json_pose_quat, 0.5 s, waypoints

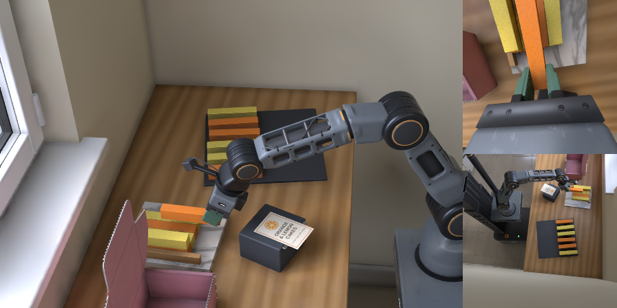R 616 95 109, 42 -7 -90, -13 -99 1, 24. Camera 388 1377 1292, 11 -78 -61, -99 -9 -6
{"arm": {"position": [0.616, 0.095, 0.109], "rotation": [0.020, 0.973, -0.063, 0.220], "gripper": 0.024}}

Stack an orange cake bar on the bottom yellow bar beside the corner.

{"arm": {"position": [0.625, 0.107, 0.108], "rotation": [0.018, 0.973, -0.062, 0.221], "gripper": 0.023}}
